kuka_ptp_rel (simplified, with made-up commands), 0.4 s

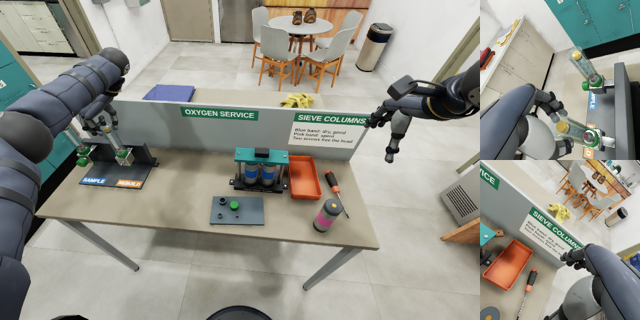R joints 65 63 -42 121 -115 93 -134, 504 -290 1202, 0 0 -100, 100 0 0, 96, tips 15 -12 123, 21 106 124, 4 106 125, -13 107 122, -28 104 102. L joints 86 36 -83 43 54 -114 124, 610 485 1098, -1 0 -100, 57 -82 -1, 29, tips 15 -25 124, 24 -69 125, 6 -68 125, -10 -40 64, -21 -39 57. Torso joints 805. Base. Camera 129 6 1515, 67 5 -74, 8 -100 0

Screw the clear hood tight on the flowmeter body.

R: PTP_REL {A1 0.03, A2 -0.10, A3 -0.04, A4 -0.30, A5 -0.02, A6 -0.05, A7 -0.20}
L: PTP_REL {A1 0.13, A2 14.20, A3 -3.11, A4 26.92, A5 -2.62, A6 14.30, A7 -20.80}
L: GRIP(14.1)
L: SET_thumb({thumb_x 0.2, thumb_y -1.1, thumb_z -0.2})
L: SET_index({index_x -0.2, index_y 2.6, index_z -0.2})
L: SET_middle({middle_x 0.8, middle_y 2.6, middle_z -0.4})
L: SET_ring({ring_x 0.1, ring_y 0.1, ring_z -3.7})
L: SET_little({little_x 0.2, little_y -0.6, little_z -2.4})
